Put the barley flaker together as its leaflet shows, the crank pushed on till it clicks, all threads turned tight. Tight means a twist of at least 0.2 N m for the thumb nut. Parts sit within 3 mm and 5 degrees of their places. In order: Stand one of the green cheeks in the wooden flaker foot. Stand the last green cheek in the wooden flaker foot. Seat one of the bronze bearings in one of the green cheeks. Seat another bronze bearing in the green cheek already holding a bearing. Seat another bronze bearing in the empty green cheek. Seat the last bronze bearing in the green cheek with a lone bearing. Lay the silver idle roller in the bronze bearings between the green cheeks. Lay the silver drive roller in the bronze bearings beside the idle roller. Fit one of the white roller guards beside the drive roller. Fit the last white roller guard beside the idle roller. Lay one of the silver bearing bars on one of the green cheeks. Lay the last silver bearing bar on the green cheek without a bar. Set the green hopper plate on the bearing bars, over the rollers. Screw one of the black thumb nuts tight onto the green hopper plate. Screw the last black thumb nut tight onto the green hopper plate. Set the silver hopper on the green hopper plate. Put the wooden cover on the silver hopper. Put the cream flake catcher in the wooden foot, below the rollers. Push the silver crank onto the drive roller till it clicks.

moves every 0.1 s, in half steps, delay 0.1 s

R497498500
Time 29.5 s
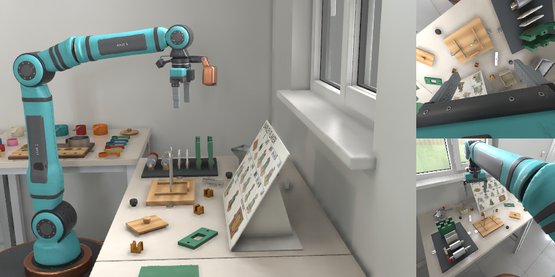C514 R474570671500600500525500597110

R502506514500508500500
R505520536500522500480
R512538564500540500500
R518552589500556500460
R520560606500566500475
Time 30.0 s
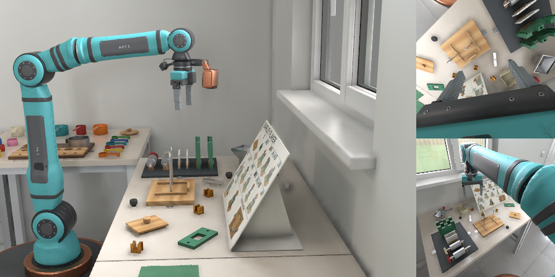C514 R476574677500600500539500592079

R524568619501572499471
R525572623501576499500
R525574626501578499488
R525574623501580499500
R525574623501580499500
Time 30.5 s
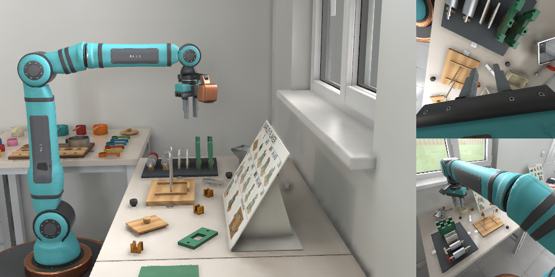C514 R481589702500600500581500559032

R524574616501578499500
R522572607500574500500
R516570583500562500500
R509566554501546499500
R503550527503528500500
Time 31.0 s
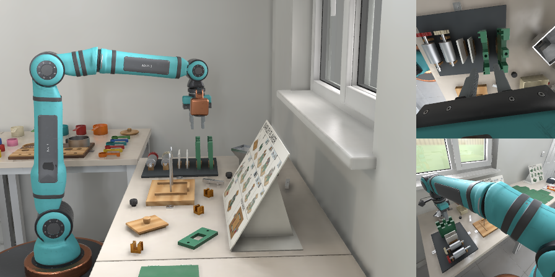C514 R486605725500600499600500510032

R500528508
hold
R499500499
hold
hold
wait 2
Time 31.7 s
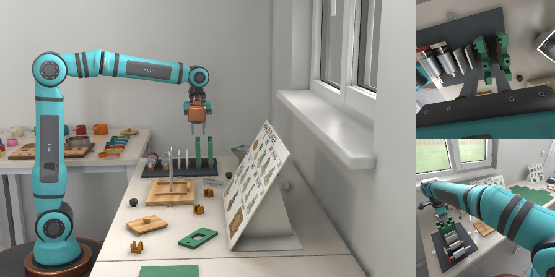C514 R487610727500600500600500501032

R496496498
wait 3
R497500497
R497516497
R496536496
R497554497
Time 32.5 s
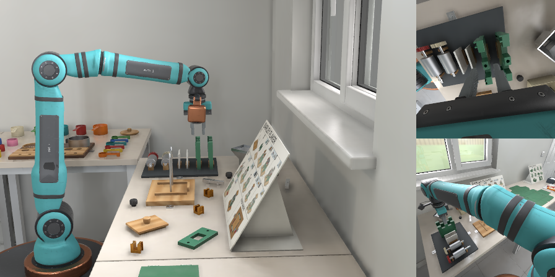C514 R487611727500600500600500501032

R497562497499500499500
R497558500
R497546500
R497526500
R499510499
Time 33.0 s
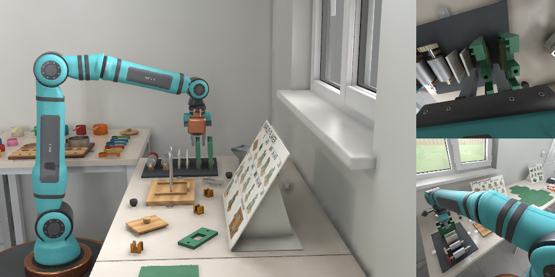C514 R486623727500600500600500501032

hold
hold
R497498497500500500468
hold
hold
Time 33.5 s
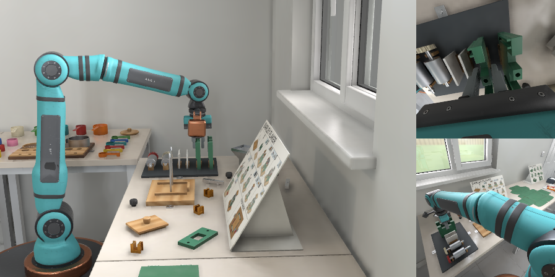C514 R487624726500600500600500501014

hold
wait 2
R497468497500498500500
R498436491501492499500
R493404466502472496500
R486392431503448494500
